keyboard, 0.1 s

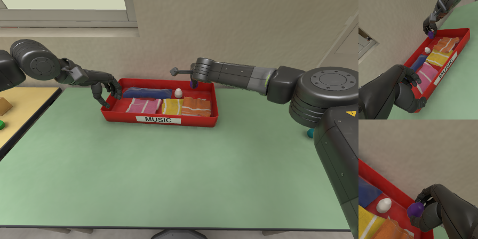R 71 394 610, 1 94 34, 1 -34 94, 33, tips 16 23 124, 21 71 125, 4 71 126, -12 66 122, -28 68 109. L -239 338 405, 8 100 2, -47 5 -88, 35, tips 15 -22 124, 21 -72 125, 4 -72 125, -13 -73 122, -27 -75 109. Base. Head 0 40. Camera 514, 0 74 68, 100 0 0

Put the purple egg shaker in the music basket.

R> a5 f10 w5 q1 x15
